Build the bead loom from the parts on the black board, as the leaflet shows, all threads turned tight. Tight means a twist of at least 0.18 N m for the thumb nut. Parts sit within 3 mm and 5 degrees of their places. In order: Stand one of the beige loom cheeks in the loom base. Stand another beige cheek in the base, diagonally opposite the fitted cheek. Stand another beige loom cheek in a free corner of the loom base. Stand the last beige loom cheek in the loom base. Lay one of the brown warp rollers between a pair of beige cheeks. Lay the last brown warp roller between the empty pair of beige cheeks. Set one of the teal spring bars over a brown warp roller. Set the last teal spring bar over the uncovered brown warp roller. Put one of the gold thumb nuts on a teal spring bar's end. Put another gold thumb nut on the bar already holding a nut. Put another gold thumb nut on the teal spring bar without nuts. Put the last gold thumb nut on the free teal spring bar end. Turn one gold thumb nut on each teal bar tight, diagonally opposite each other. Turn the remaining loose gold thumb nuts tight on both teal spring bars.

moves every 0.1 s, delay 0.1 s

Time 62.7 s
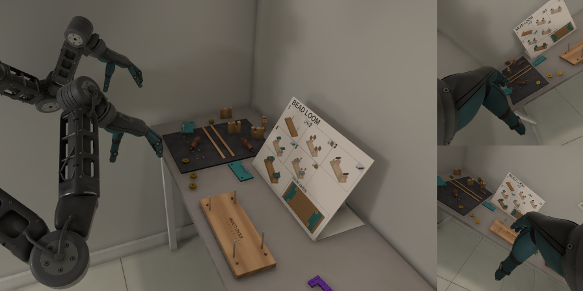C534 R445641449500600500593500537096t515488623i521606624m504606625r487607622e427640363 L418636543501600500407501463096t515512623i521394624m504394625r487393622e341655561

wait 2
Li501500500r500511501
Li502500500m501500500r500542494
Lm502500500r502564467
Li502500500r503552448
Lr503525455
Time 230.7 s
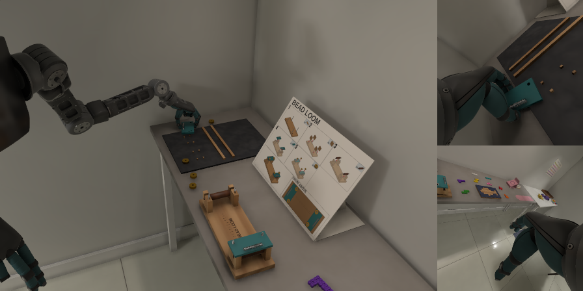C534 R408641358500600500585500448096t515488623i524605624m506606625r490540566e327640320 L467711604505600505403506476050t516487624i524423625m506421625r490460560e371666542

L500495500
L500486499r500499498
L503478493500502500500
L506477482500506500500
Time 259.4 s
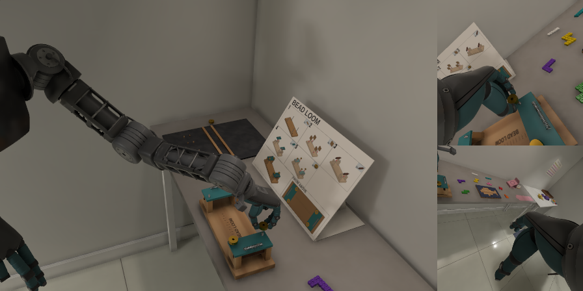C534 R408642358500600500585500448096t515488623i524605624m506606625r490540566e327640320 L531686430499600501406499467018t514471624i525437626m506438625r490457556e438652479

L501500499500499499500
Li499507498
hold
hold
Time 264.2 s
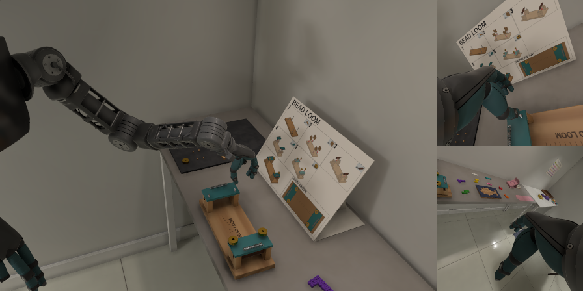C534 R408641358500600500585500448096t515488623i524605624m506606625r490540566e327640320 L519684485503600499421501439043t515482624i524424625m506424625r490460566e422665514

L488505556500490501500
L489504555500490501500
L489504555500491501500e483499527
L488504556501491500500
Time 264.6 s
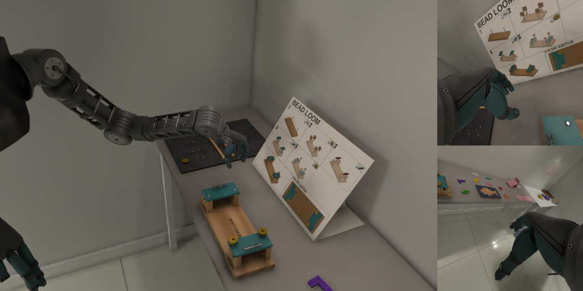C534 R408641358500600500585500448096t515488623i524605624m506606625r490540566e327640320 L514686508502600499430500428043t515482624i524424625m506425625r490460566e415665525

L488504556501491500500
L489504555500491501500
L489504555500490501500
L489504556501490500500
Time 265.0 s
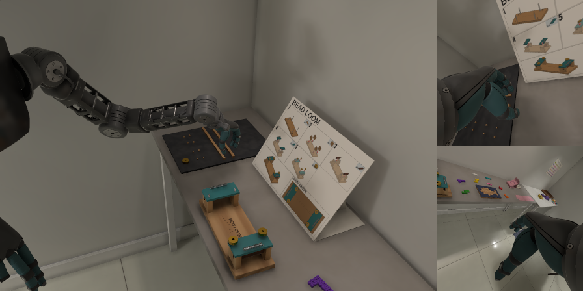C534 R408641358500600500585500448096t515488623i524605624m506606625r490540566e327640320 L509688532501600499441500420043t515482624i524424625m506424625r490460566e408665534

L488504556501491500500
L488504556500491501500
L489504556500491501500e490494515
L489504556501490500500e491493514
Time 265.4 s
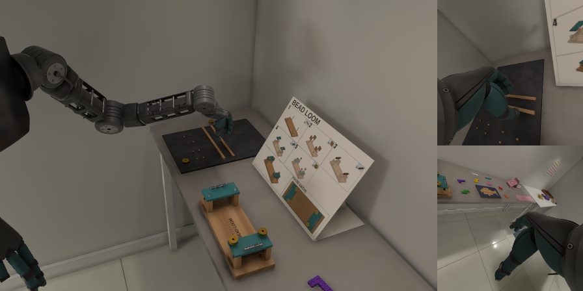C534 R408641358500600500585500448096t515488623i524605624m506606625r490540566e327640320 L504689555501600499452500412043t515482624i524424625m506424625r490460566e402663539

L488504556501490500500e493494512
L488504555500491500500e495494510
L489504555500491500500e497493510
L489503556501490500500e500492511
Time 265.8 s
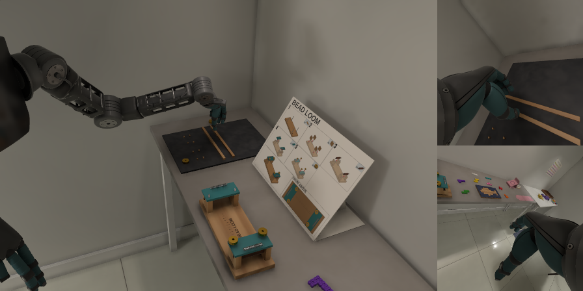C534 R408641358500600500585500448096t515488623i524605624m506606625r490540566e327640320 L499691579501600499464500407043t515482624i524424625m506424625r490460566e400661544

L488504556501490501500
L488504556501491501500
L489503556501491500500
L489506554500491500500
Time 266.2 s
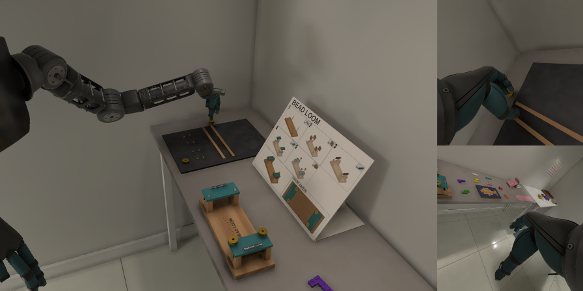C534 R408641358500600500585500448096t515488623i524605624m506606625r490540566e328640320 L494693602500600500477500403043t515482624i524424625m506424625r490460566e402656548

L490508548500492500500
L493512531501495500500
L497515513
L499514503501499500500
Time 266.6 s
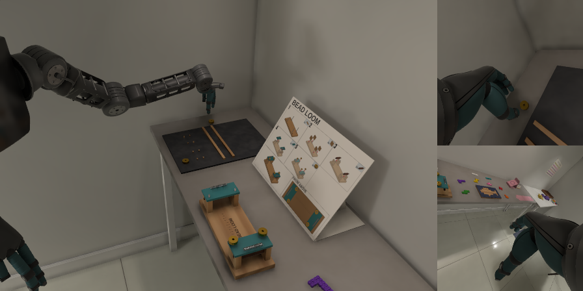C534 R408641358500600500585500448096t515488623i524605624m506606625r490540566e327640320 L491696616500600500485500401043t515482624i524424625m506424625r490460566e405653551

L500509500
hold
L501501500
L500501500
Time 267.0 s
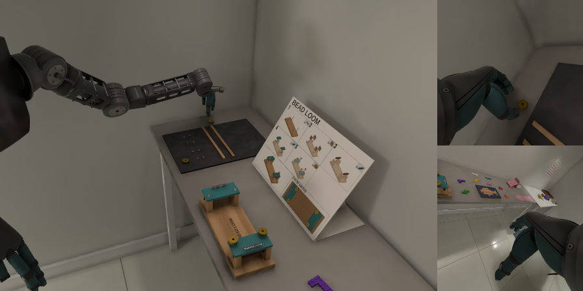C534 R408641358500600500585500448096t515488623i524605624m506606625r490540566e328640320 L491700616500600500486500401043t515482624i524424625m506424625r490460566e405653550

hold
L500500500
hold
L501501500
L503508499
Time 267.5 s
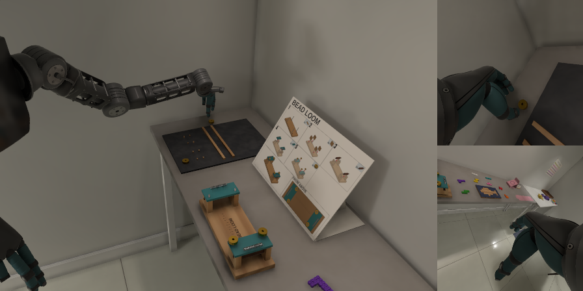C534 R408641358500600500585500448096t515488623i524605624m506606625r490540566e328640320 L491700616500600500486500401043t515482624i524424625m506424625r490460566e405653550

L505516498
L504520498
L502520499500501500500
L500517500
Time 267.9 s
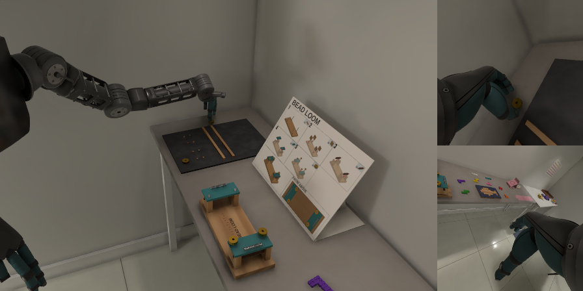C534 R408641358500600500585500448096t515488623i524605624m506606625r490540566e328640320 L492706616500600500485500401043t515482624i524424625m506424625r490460566e407653549

L500514500
L500509500
hold
hold
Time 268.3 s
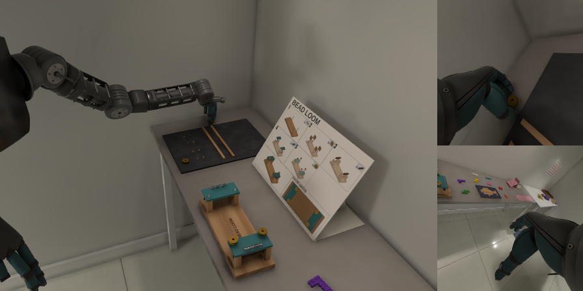C534 R408641358500600500585500448096t515488623i524605624m506606625r490540566e328640320 L492711616500600500485500401041t515481624i524424625m506424625r490460566e408654548

hold
Lt500496500i500505500m500504500
hold
Lt500496500i500505500m500504500
Lt500496500i500505500m500504500
Lt500496500i500505500m500504500
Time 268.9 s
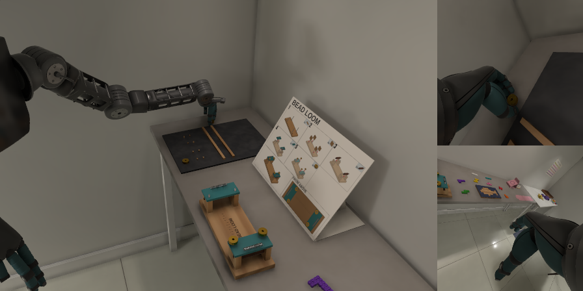C534 R408641358500600500585500448096t515488623i524605624m506606625r490540566e328640320 L492712616500600500485500401034t515477624i524429625m506428625r490460566e408654548

Lt500496500i500505500m500504500
Lt500496500i500505500m500504500
Lt500496500i500505500m500504500
Lt500496500i500505500m500504500
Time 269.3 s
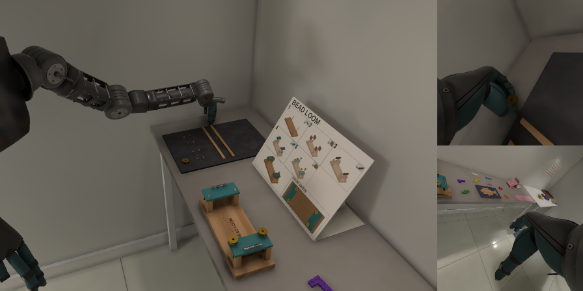C534 R408641358500600500585500448096t515488623i524605624m506606625r490540566e328640320 L492711616500600500485500401023t515473624i524435626m506434625r490460566e408654548

Lt500501500i500500499m500504501
Lm500504500
Lm500505500
Lt501496499i499501500m500501499
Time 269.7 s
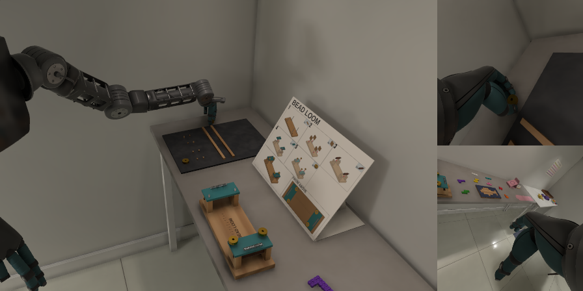C534 R408641358500600500585500448096t515488623i524605624m506606625r490540566e328640320 L492711616500600500485500401022t514474625i524436625m506437626r490460566e408654548

Lt501491498i499503500m500501499r500500499
Lt500492498r500500497
Lm500502499
Lt500494499i500504499m500503499r500500497
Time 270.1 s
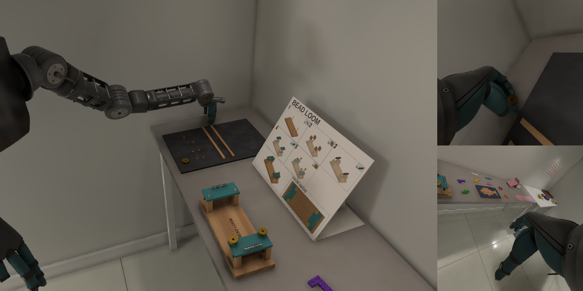C534 R408641358500600500585500448096t515488623i524605624m506606625r490540566e328640320 L492711616500600500485500401020t515472624i524436625m506437625r490459564e408654548

Lt501493499m500504499r500500497
hold
Lr500500497
hold
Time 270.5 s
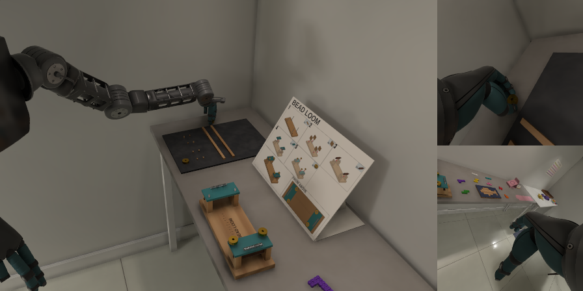C534 R408641358500600500585500448096t515488623i524605624m506606625r490540566e328640320 L492711616500600500485500401020t514472624i524436625m506438625r490459561e408654548

L500493499
L501481497r500499498e495497505
L503474486500503500500
L506476468500507500500
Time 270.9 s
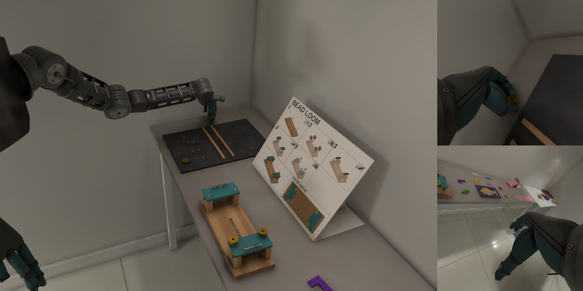C534 R408641358500600500585500448096t515488623i524605624m506606625r490540566e328640320 L492708615500600500485500401020t515472624i524436625m506438625r490459559e407654548

L506484452499510500500t501492498i499504499r500499499
L507490445499512500500t501491498i499505499m500504498
L508493446500513500500t501490498r500499499
L509493446500512500500m500505498
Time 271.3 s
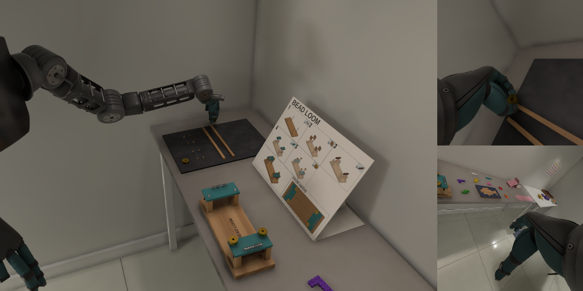C534 R408641358499600500585500448096t515488623i524605624m506606625r490540566e327640320 L495700598500600500472500404019t515472624i524436625m506438625r490458557e401659546

L508493445499512501500m500504498r500499499e492508494
L508493445499512500500t501491498e494506495
L508493446500512500500t501490497i499506498
L508493446500512500500
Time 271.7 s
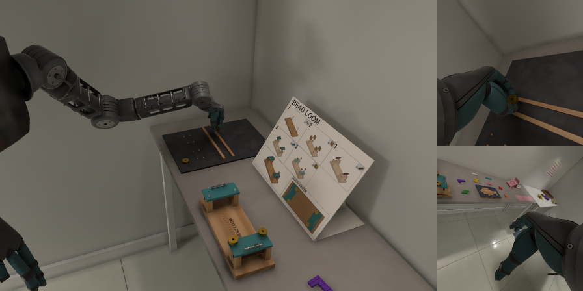C534 R408641358500600500585500448096t515488623i524605624m506606625r490540566e328640320 L499697575500600500456501410019t515471625i524436626m506438625r490457556e397663543

L508493446500513500500t500493498i499504498m500503499
L508493446499513500500i499504499
L508493446499512500500r500501501
L509492445500512500500e509501493
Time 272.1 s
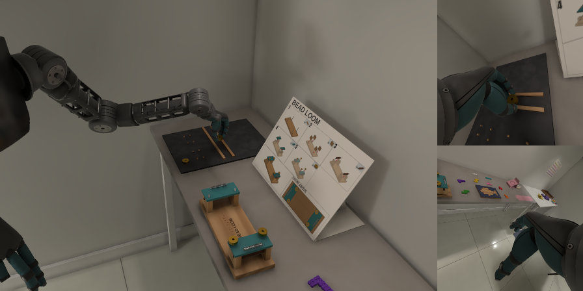C534 R408641358500600500585500448096t515488623i524605624m506606625r490540566e328640320 L502694553500600501440501420019t514472624i524437625m506438625r490457556e397665540

L508492446500512500500e511500494
L508492446500512500500
L508493446499512500500
L508493445499512500500
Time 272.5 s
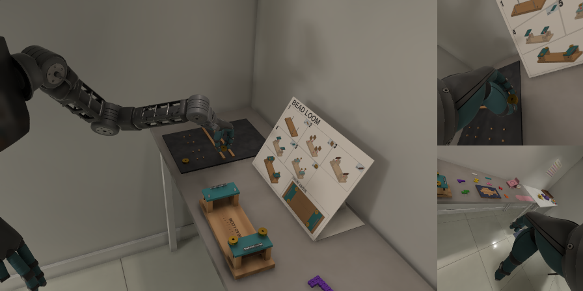C534 R408642358499600500585500448096t515488623i524605624m506606625r490540566e327640320 L506691527501600501426501433019t514472624i524437625m506438625r490458557e403666535

L508493446500513500500
L508493446500513500500
L508492446499512500500
L508492446499512500500
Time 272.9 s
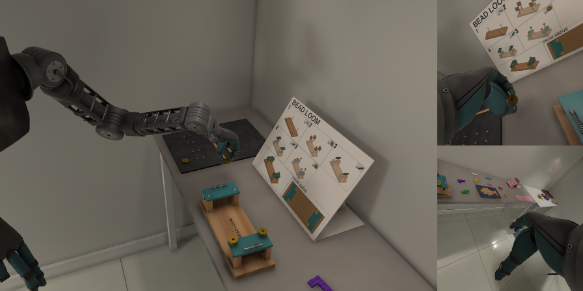C534 R408641358500600500585500448096t515488623i524605624m506606625r490540566e327640320 L509688507501600501416502446019t514472624i524437625m506438625r490458557e408666530

L508493447500512500500e520497482
L508494448500512500500e520497481
L507496457500510500500t502493499e515498483
L504500472499506500500
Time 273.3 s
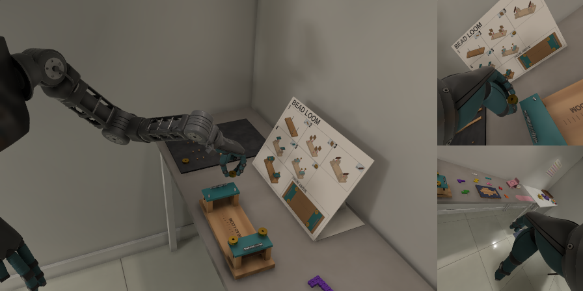C534 R408642358500600500585500448096t515488623i524605624m506606625r490540566e327640320 L513685482501600501407501463019t514472624i524437625m506438625r490458557e418666520

L502503487499503500500
L501503494
L500502497500501500500
L500501498
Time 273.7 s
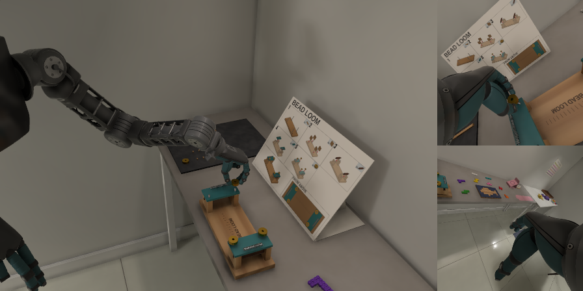C534 R408641358500600500585500448096t515488623i524605624m506606625r490540566e327640320 L514686477501600501406501467020t515472625i524437625m506438625r490458557e419666519

L500501499
hold
hold
hold
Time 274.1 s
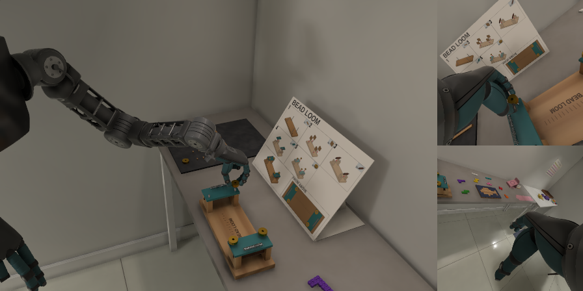C534 R408641358500600500585500448096t515488623i524605624m506606625r490540566e327640320 L514686476501600501406501467020t515472625i524437625m506438625r490458557e419666518

L500502500499500499500
L500503500498500499500
L500504500t500493498m500502500
L500504500
L500504500
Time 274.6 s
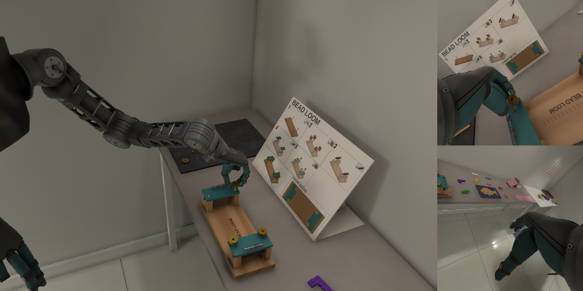C534 R408641358500600500585500448096t515488623i524605624m506606625r490540566e327640320 L514687476502600499406501467020t515472625i524436625m506438626r490458557e418666519

L500503500
L500503500
L500504500
L500505500
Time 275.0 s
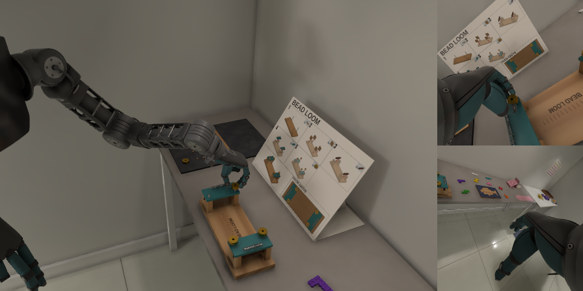C534 R408641358500600500585500448096t515488623i524605624m506606625r490540566e327640320 L514688476502600499406501467020t514472624i524436625m506437626r490458557e417667519

L500505500
hold
L500502500
hold
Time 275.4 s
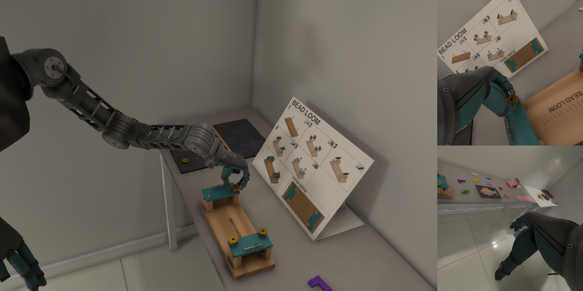C534 R408641358500600500585500448096t515488623i524605624m506606625r490540566e327640320 L514690476502600499406502467020t514472624i524437625m506437626r490458557e417667519

hold
Lt502492498i499505498m500504498
L500500499t502493499e495506490
Li500504499m500503499e490512478
Le488514471
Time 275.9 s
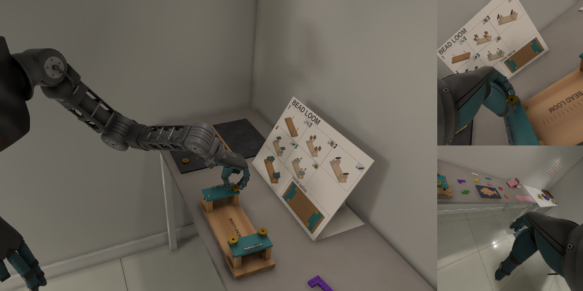C534 R408642358500600500585500448096t515488623i524605624m506606625r490540566e327640320 L514690476502600499406502467019t514472624i523437625m506438625r490458557e416668517

Lt502492498e488513469
L500500498t502491498i499505499m500504499e488511468
Lt502490497i499506498m500504498r500499499e489509467
Lt502491498e492506474
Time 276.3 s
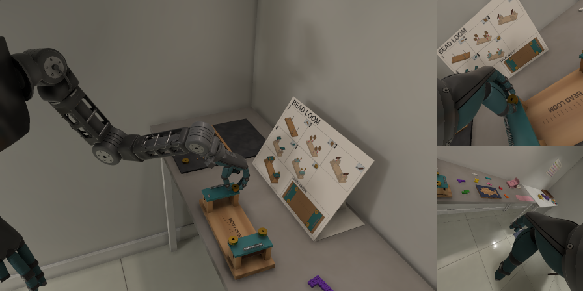C534 R408641358500600500585500448096t515488623i524605624m506606625r490540566e327640320 L514690476502600499406501467019t514471624i524437625m506438626r490457557e410674501

hold
Lt503491498
hold
hold
Lt501495499i499503499m500502499
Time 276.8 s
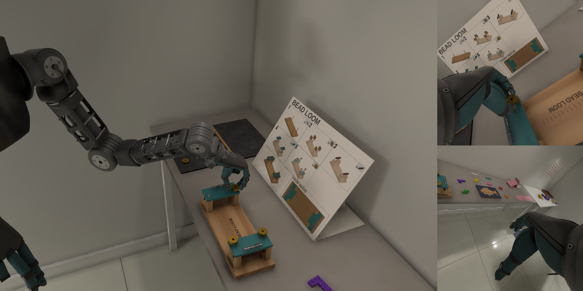C534 R408641358500600500585500448096t515488623i524605624m506606625r490540566e327640320 L514690476502600499406502467020t514472624i524437625m506437625r490457556e409675498

Lt499500500i500501500m500501500
Lt500502500i500498500m500498500
Lt500504500i500496500m500496500
Lt501510500i500489500m500488500r500501502
Lt501509500m500486499r500502506
Lt501506500m500491500r500503507
Lm500498500r500502506
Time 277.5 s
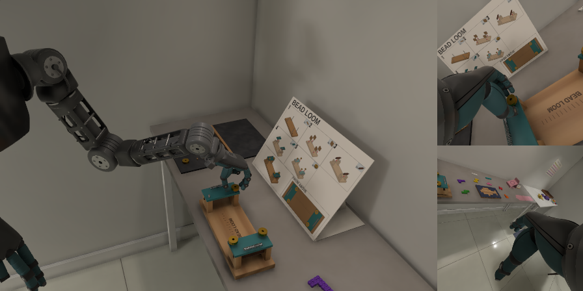C534 R408641358500600500585500448096t515488623i524605624m506606625r490540566e327640320 L514691476502600499406501467038t514480625i524428625m506427625r490458558e409675498

Lr500501504
Lr500500503
hold
hold
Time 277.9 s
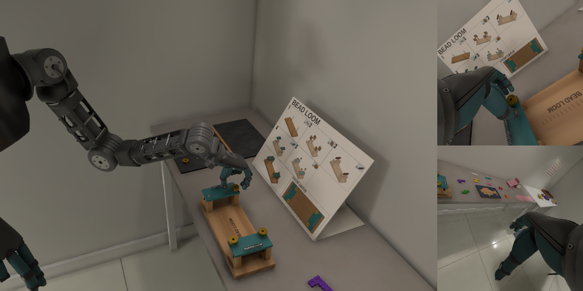C534 R408641358500600500585500448096t515488623i524605624m506606625r490540566e327640320 L514690476502600499406502467042t515482625i524425625m506425625r490460566e409675498

hold
L500499500
L500493501
L499481501500501500500
L494476510500505500500
L484481524500511500500
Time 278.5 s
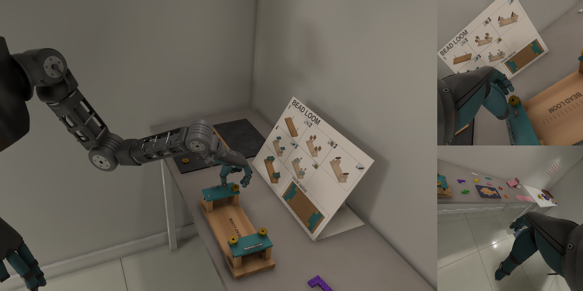C534 R408641358500600500585500448096t515488623i524605624m506606625r490540566e327640320 L514685476502600499405502468042t515482625i524425625m506425625r490460566e411674499

L475492538500516500500
L471501543500519501500
L471506544500521501500
L471508543500521501500
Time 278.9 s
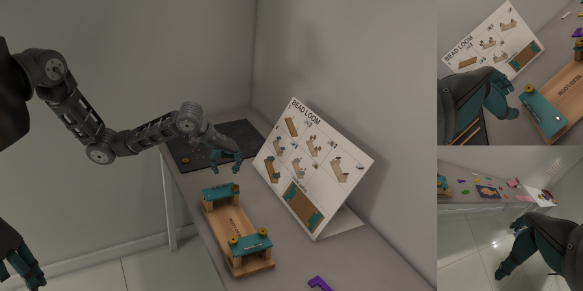C534 R408642358500600500585500448096t515488623i524605624m506606625r490540566e327640320 L505682489502600499401502488042t515482625i524425625m506425625r490460566e402676510

L470508544500520501500
L470508544500520501500
L471508544500520500500
L471508544500520500500
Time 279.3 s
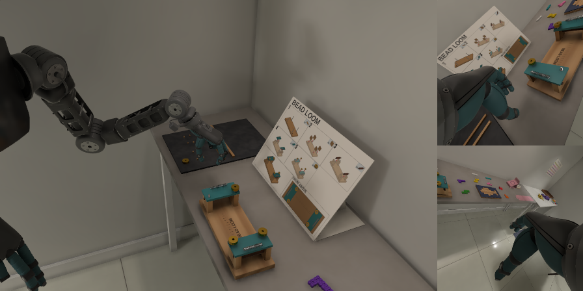C534 R408641358500600500585500448096t515488623i524605624m506606625r490540566e327640320 L491686510501600499402501521042t515482625i524425625m506425625r490460566e384674529

L471508543500520501500
L471508543500521501500
L472510542500520501500e478489518
L473512540500518501500e481490513
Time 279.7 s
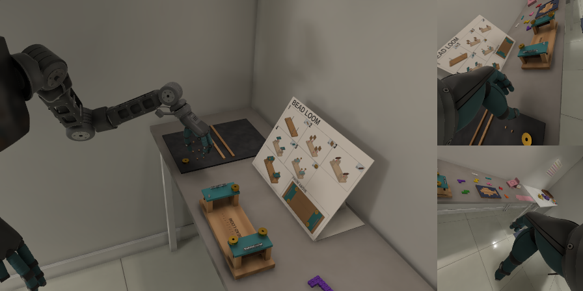C534 R408641358500600500585500448096t515488623i524605624m506606625r490540566e327640320 L479689528501600499413501549042t515482625i524425625m506425625r490460566e373669539

L479515529500514500500
L489516515500508500500
L497514505
L500509501
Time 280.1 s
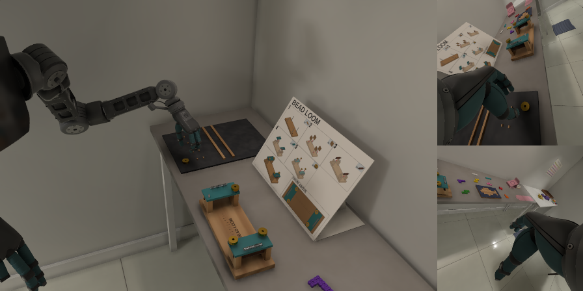C534 R408642358500600500585500448096t515488623i524605624m506606625r490540566e327640320 L471695538500600499422501562042t515482625i524425625m506425625r490460566e369667541

L500505500
L500503500
hold
hold
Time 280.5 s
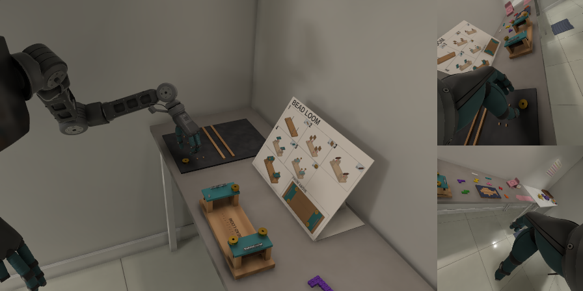C534 R408641358500600500585500448096t515488623i524605624m506606625r490540566e327640320 L471697538500600500422500562042t515482625i524425625m506425625r490460566e369667540

hold
L497509497
L495517494500499500500
L495522494
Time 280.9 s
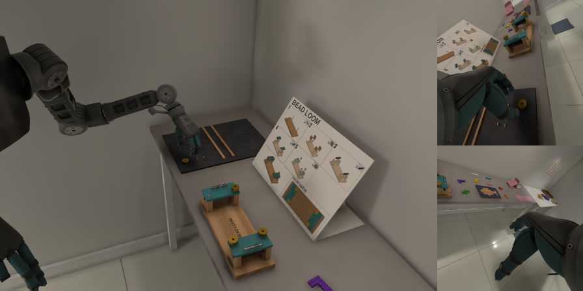C534 R408641358500600500585500448096t515488623i524605624m506606625r490540566e327640320 L471700538500600500422500562042t515482625i524425625m506425625r490460566e368667540

L497520497
L499517500
L500514500
L500509500
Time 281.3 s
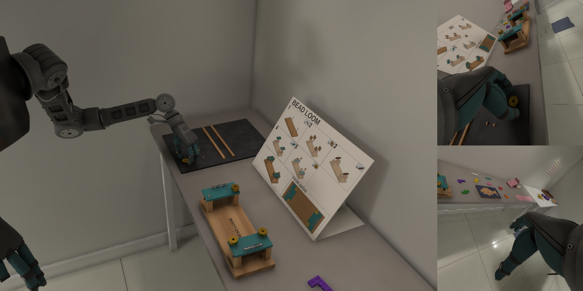C534 R408641358500600500585500448096t515488623i524605624m506606625r490540566e327640320 L470708537500600500421500562042t515482625i524425625m506425625r490460566e366669537

hold
hold
hold
Lt500494500i499505500m500505500
hold
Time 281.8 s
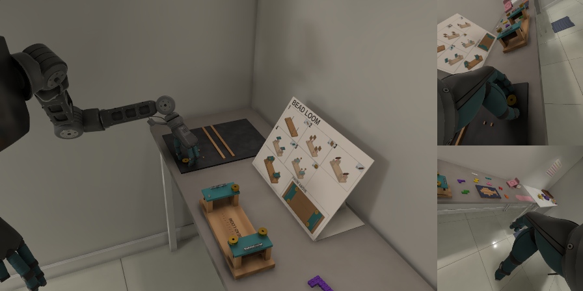C534 R408641358500600500585500448096t515488623i524605624m506606625r490540566e327640320 L470709537500600500421500562042t515482625i524425625m506425625r490460566e366669537

Lm500505500
Lt500495500i500505500m500505500
Lt500496500m500505500
Lt500495500i500504500m500505500
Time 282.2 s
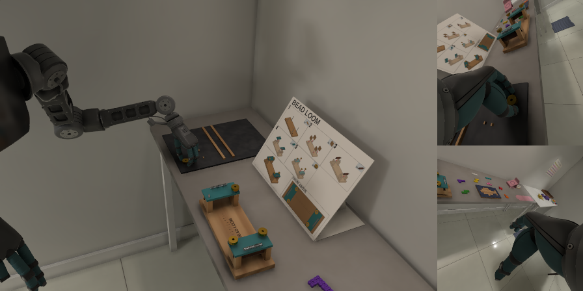C534 R408641358500600500585500448096t515488623i524605624m506606625r490540566e327640320 L470709537500600500421500562027t515475625i524433625m506433625r490460566e366669537

Lt500495500i500505500m500505500
Lt500495500m500505500
Lt500500499i500505500m500502500
Lt500496498i500501499m500502499
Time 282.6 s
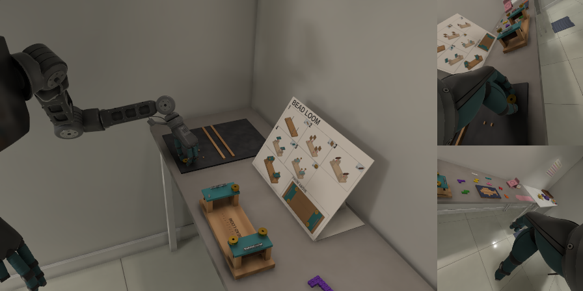C534 R408641358500600500585500448096t515488623i524605624m506606625r490540566e327640320 L470709536500600500421500562021t515472625i524436626m506436626r490460566e366669537

Lt501490497i499502499m500503498r500500498
Lt501487497i499502499m500504498r500500497
Lt501489498i499504499
Lt501491498r500500497
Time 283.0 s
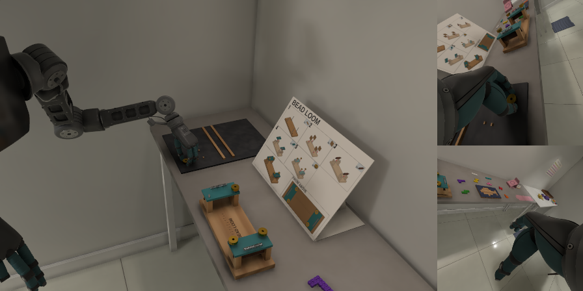C534 R408641358500600500585500448096t515488623i524605624m506606625r490540566e327640320 L470709536500600500421500562019t515470624i523435625m506436625r490460564e366669537

Lr500500497
hold
Lr500500497
L500493500
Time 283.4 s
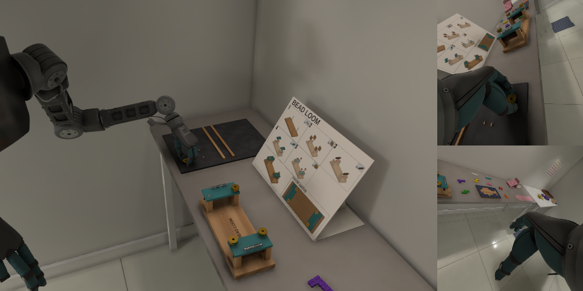C534 R408641358500600500585500448096t515488623i524605624m506606625r490540566e327640320 L470709537500600500421500562019t515470624i523435625m506436625r490460560e366669537

L500480500
L501465499t500491498r500499498
L502453496501499500500
L506452486500497500500
